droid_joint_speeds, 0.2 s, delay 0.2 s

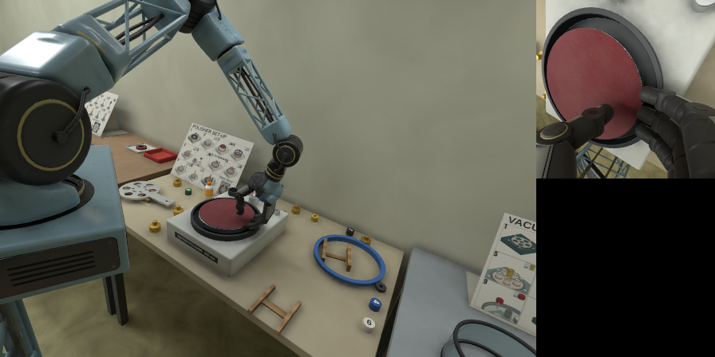R joints -49 59 -45 115 73 61 5, 559 211 136, -24 28 -93, 60 -71 -36, 32, tips 0 -29 176, 30 27 178, 0 27 179, -30 27 178. Torso joints 647. Base. Camera 162 -456 630, 52 75 -41, 85 -51 13

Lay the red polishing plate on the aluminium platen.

[-0.01, -0.01, -0.03, -0.02, -0.06, 0.00, -0.01, 0.79, 0.000, 0.000, 0.000, 0.000, 0.000, 0.000, 0.000, 0.000, 0.000, 0.000, 0.000, 0.000, 0.000, 0.000, 0.000, 0.00]
